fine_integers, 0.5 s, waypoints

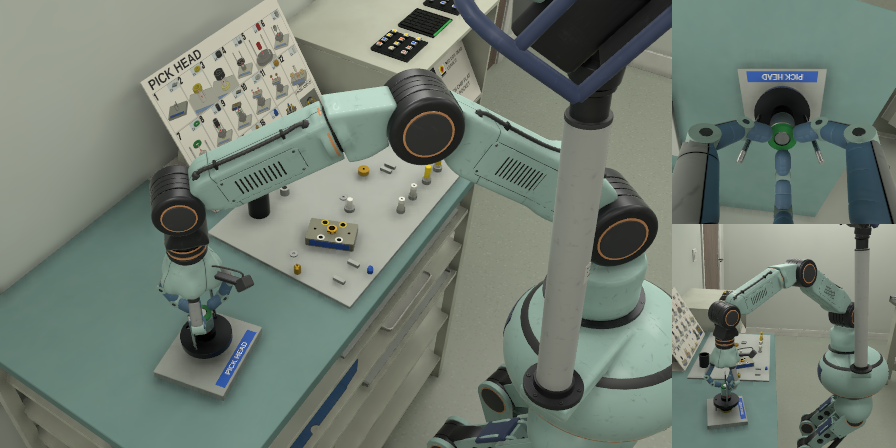R 371 507 113, 0 0 -100, 13 99 0, 26, tips 0 -23 132, 18 9 132, -18 9 132. Base. Camera -285 889 1041, 49 -52 -70, -72 -69 1
37097,50683,11327,1980,31346,-28,2613,0,-2258,13189,1789,917,13221,-1835,916,13208,0,0,0

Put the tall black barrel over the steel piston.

37103,50684,11257,1980,31349,-41,3942,0,-2821,13195,2403,1332,13218,-2342,1226,13209,8,-18,0
